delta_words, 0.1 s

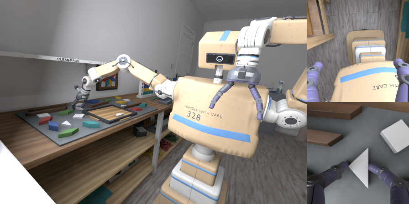R -510 339 969, -45 87 21, 42 0 91, 35, tips 0 -25 146, 0 26 147. L 295 112 466, 0 100 0, -83 0 55, 126, tips 0 75 146, 0 -74 147. Base. Camera 1145, 3 24 97, 99 -11 0

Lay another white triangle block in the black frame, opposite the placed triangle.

R right 0 close 15t500503499i500495498 L right 0 B500500500
